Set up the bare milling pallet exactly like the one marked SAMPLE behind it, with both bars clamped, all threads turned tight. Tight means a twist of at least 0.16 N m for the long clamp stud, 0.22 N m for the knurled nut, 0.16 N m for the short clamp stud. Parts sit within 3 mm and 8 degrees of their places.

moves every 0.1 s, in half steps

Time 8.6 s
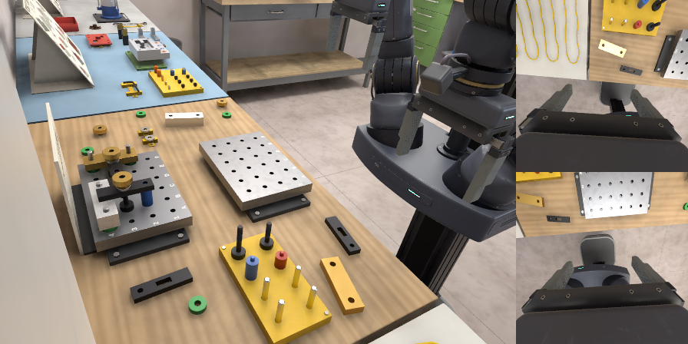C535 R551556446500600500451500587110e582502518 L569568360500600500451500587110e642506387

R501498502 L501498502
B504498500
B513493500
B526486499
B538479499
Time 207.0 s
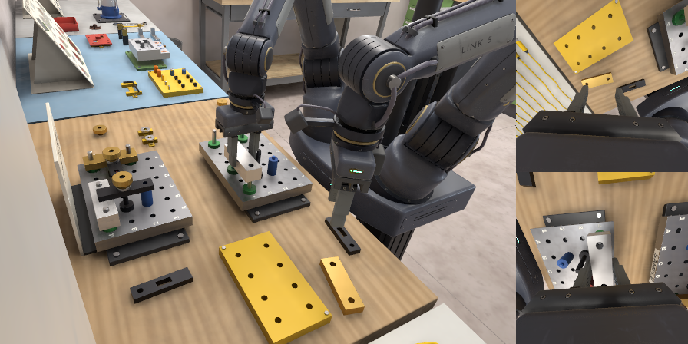C535 R500609420500600500413500452036e522509483 L539592364500600500510500600050e609506386

R501528504
R501528504
R500524502
R501514502e503504486
R501504502
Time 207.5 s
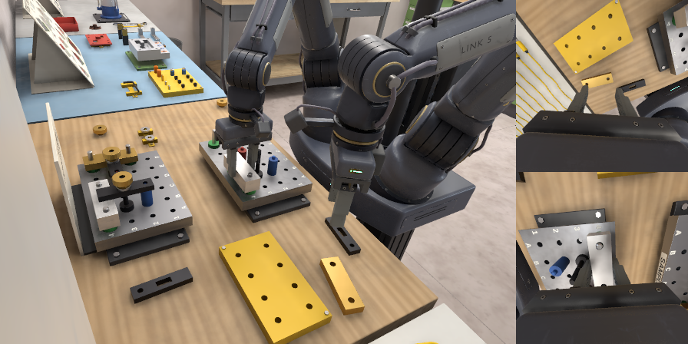C535 R500616420500600500412500452036e521511479 L539592364500600500510500600050e609506386

hold
hold
R501500502500500500510 L504510501500516500500
R501496502500500500505 L511522498500532500500
R501478502 L516538496500548500500
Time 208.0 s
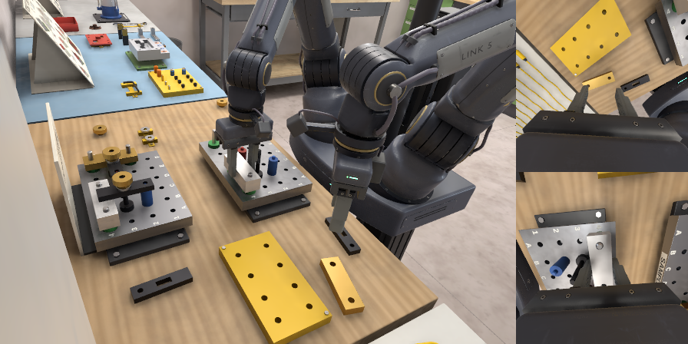C535 R500616420500600500412500452036e521510479 L540596364500600500524500597050e609506385

R501454502 L518546494500560500500
R501430506500502502500 L522554493500572500500
R498424516500506500510 L522556493500574500500
R493434546500516500500 L520556493500574500500e499516471
R488454575500528500500 L520558493500576500500
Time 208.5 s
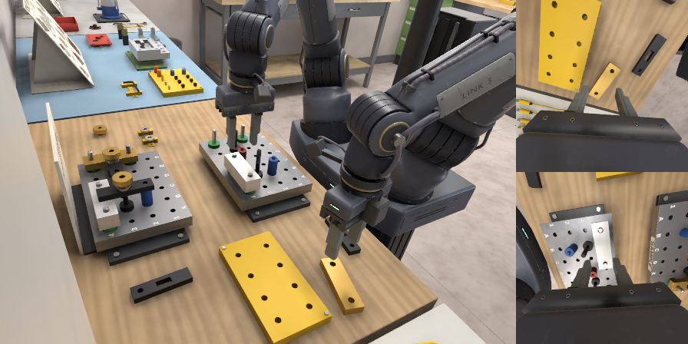C535 R499599426500600500409500459042e525506489 L545610361500600500578500563050e608509380

R484474597500536500500 L520554493500572502500
R483486605500540500500 L518550494500564502500
R482492609500540500500 L513542497498544500500
R484494607500540498500 L508534500498526500500
R483494611500542498500 L504522501
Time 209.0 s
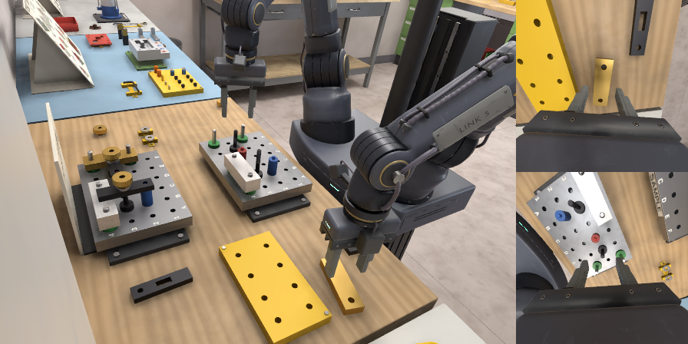C535 R494596453500600499400500493051e530502511 L549622360500600500597500525050e607513374

R483494611502542500500 L502508500
R483494611502540500500
R483494609502540500500
R482494607500540500500 L502500500500500500500
R482494607500540500500
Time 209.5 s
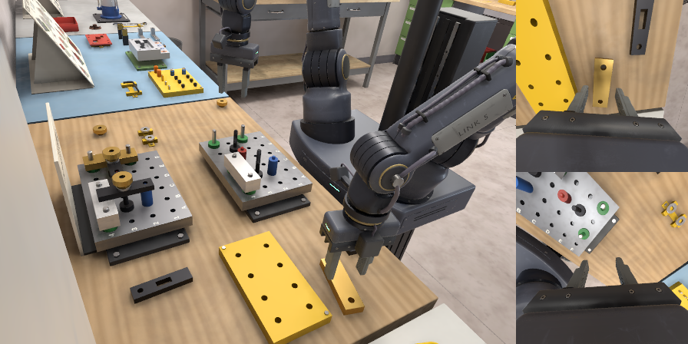C535 R489595481500600499405500530051e537503531 L549623360500600500597500525050e607513373

R484494607502540500500
R484494607502542500500 L500498502
R484494607502540500500
R483492605500538500500
R483492601500538500500
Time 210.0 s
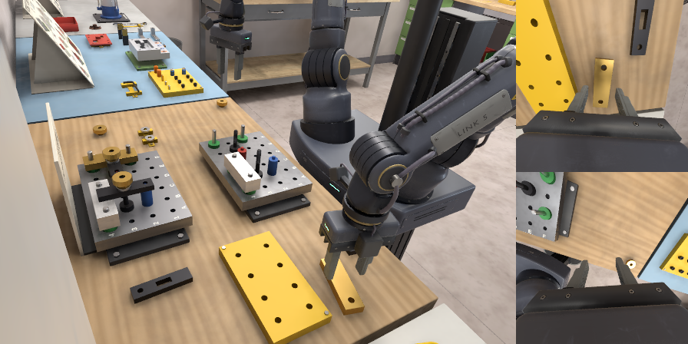C535 R485593508500600499422501562051e548506544 L548623360500600500597500525050e607514373

R486494589502534500500
R489496571502526500500e515506514
R493496546500518500500
R496498524
R500500508502504500500
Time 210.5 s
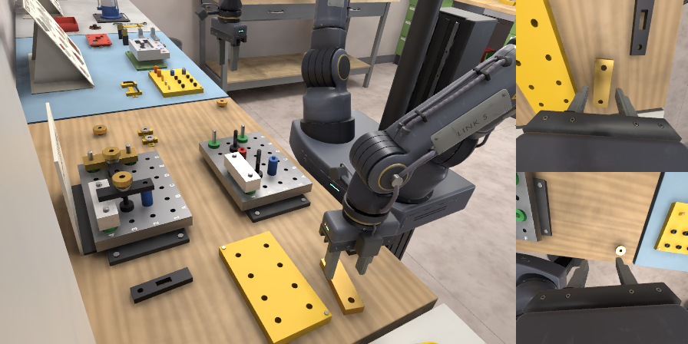C535 R482593522500600499434501575051e552507547 L548623360500600500597500525050e607514373

hold
R502498500
L502502500
L502518500
L502534500
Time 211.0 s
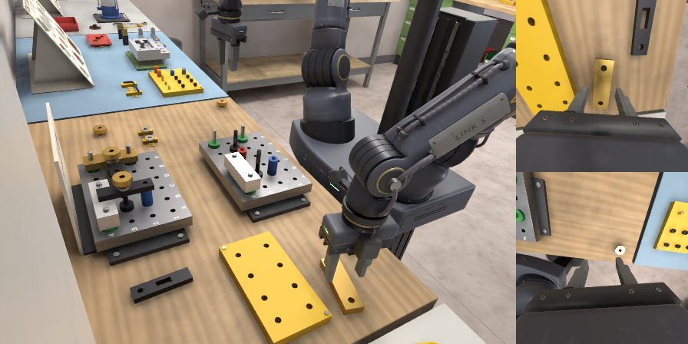C535 R482593522500600500434500575051e552507547 L548626360500600500597500525050e606514372

L502540500
L502534500
L502522500
hold
hold
L502498500500500500460
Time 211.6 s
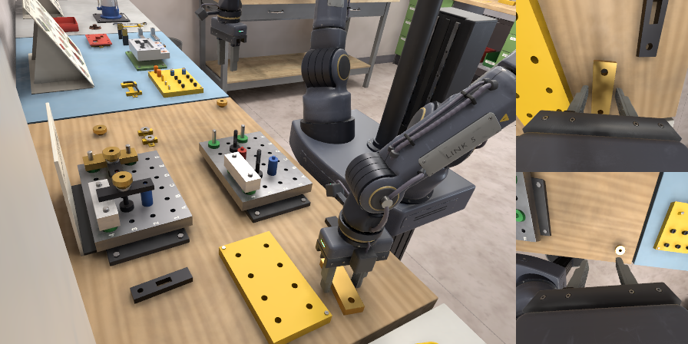C535 R482593522500600500434500575051e552507547 L548632360500600500597500525050e603518367

L502498500500500500460
L501498502500500500460
hold
L502498500500500500462
L502498500
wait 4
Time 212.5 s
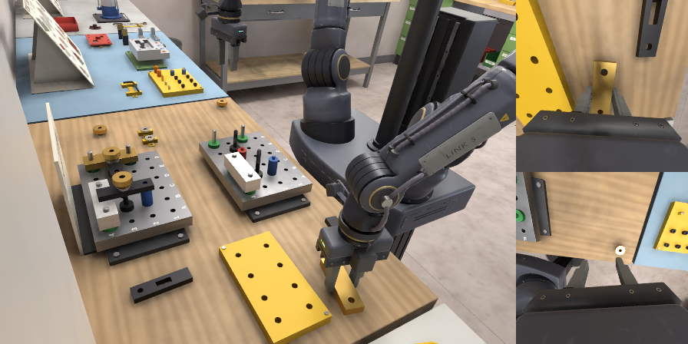C535 R482593522500600500434500575051e552507547 L549632360500600500597500525036e603517367

L502476500
L502452500
L500426500
L501410502
L500402502
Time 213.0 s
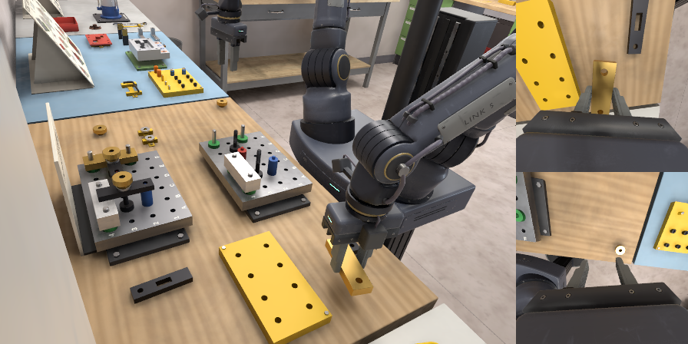C535 R482593522500600500434500575051e552507547 L549616360500600500597500525036e608512376

L499406504500498500500
L492412517500492500500
L481424536500482500500
L464450561500468500500
L451476583500456500500
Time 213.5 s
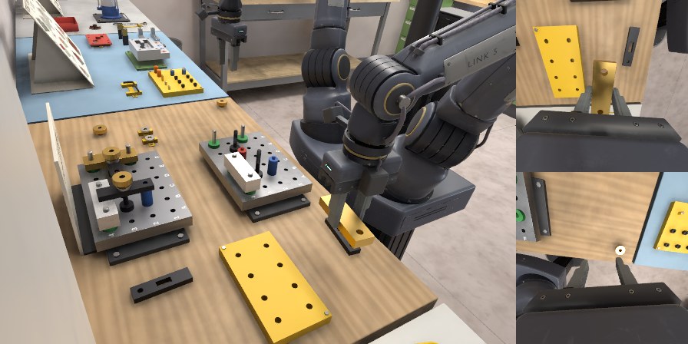C535 R483593522500600500434500575051e552507547 L543598369500600500591500541036e612506387

L444494593500452500500
L444498595500452502500
L445498598500450502500e451516463
L446496596500450500500e441518465
L444496595502448500500
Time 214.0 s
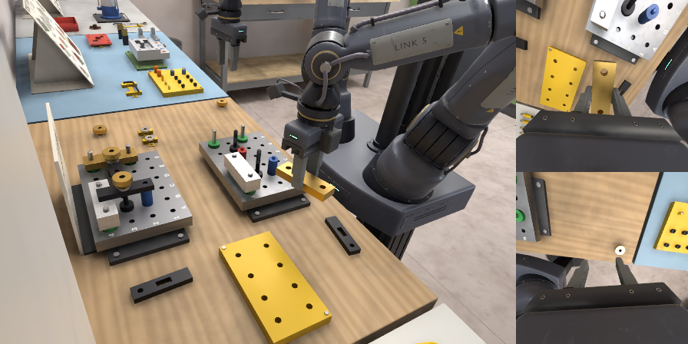C535 R482593522500600500434500575051e552507547 L528599394501600500565500576036e600509379

L444496593501450502500
L446496594500450502500
L448496594500450500500
L446496594502450500500
L446496596501450502500
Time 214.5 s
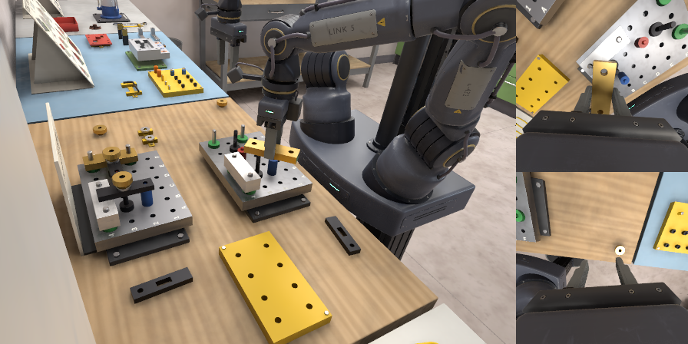C535 R482593522500600500434500575051e552507547 L513599418501600500525500597036e578513380

L446496596500450502500
L446494596500450500500
L446494594502450500500e421516553
L446496594501450502500e426518558
L446496596500448502500
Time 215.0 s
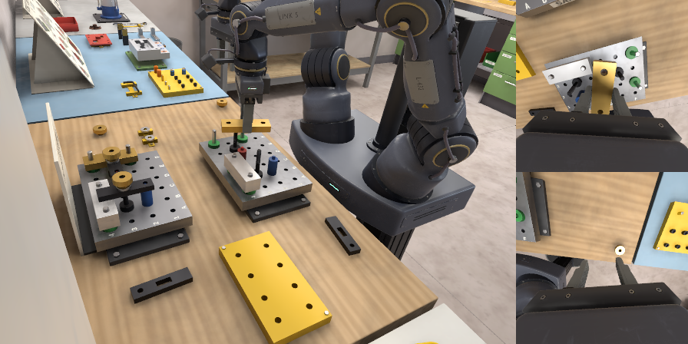C535 R482593522500600500434500575051e552507547 L499599444501600500480500598036e557516393

L449498590500452502500
L456506580501458502500
L464518563501466502500
L479532536502478500500
L493536511
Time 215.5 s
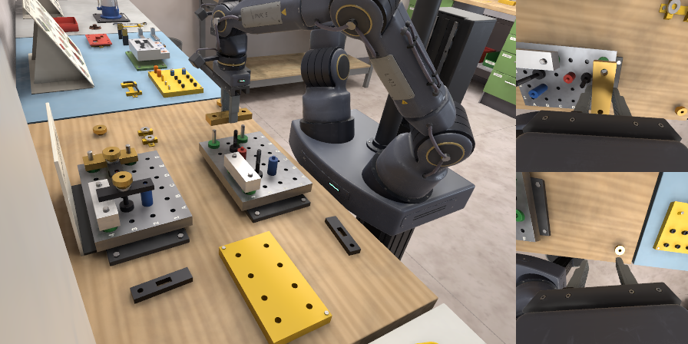C535 R482593522500600500434500575051e552507547 L489604460501600500452500587036e544521409

L501524496
L503508497
hold
hold
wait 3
L503494497
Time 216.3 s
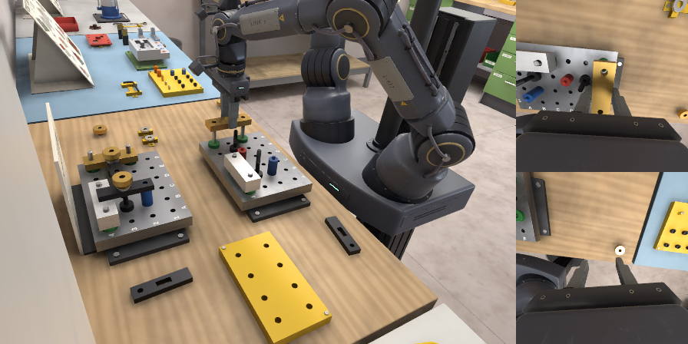C535 R482593522500600500434500575051e552507547 L489607460500600500452500588036e543523409

hold
L505494497
hold
hold
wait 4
L504502501500500502500
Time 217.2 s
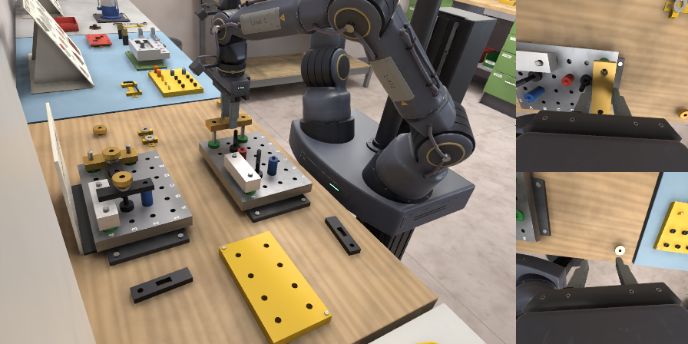C535 R482593522500600500434500575051e552507547 L489607460500600500452500588036e544522409

L504506501500502502500
L504508501
L502506500
L502508500
L504512499
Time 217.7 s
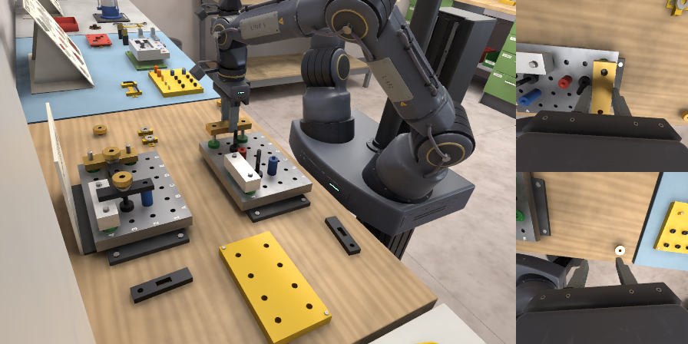C535 R482593522500600500434500575051e552507547 L489610460500600500452500588036e543523410

L504522499e490512498
L502528499e486514499
L502530499e485514501
L502524499
L504512499
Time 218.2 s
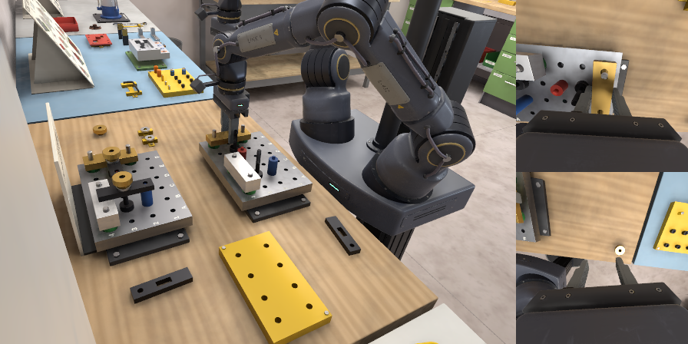C535 R482593522500600500434500575051e552507547 L489618460500600500452500588036e540526409

hold
hold
L502500500498500501510
L502500500498500501504
hold
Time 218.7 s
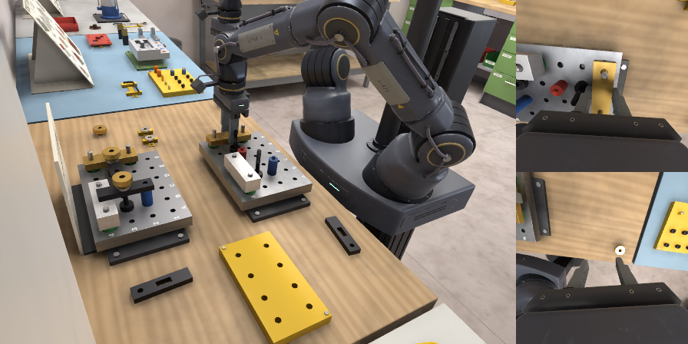C535 R482593522500600500434500575051e552507547 L490618460500600499452500588037e540526410

hold
L502500499500500500500
hold
L502486499
L502466499
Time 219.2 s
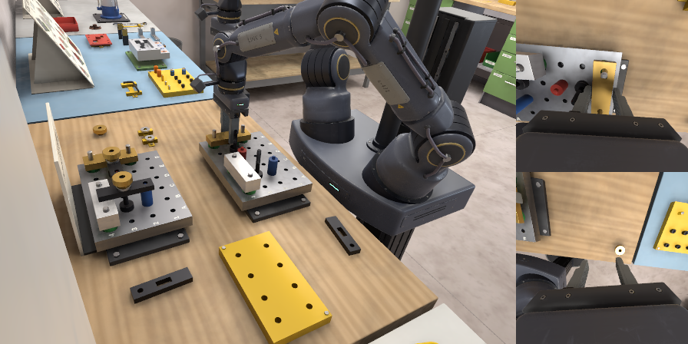C535 R482593522500600500434500575051e552507547 L489616460500600500453500588040e540526410

L501442494
L501422486
L497428462
L489450427500498500500
L485480402
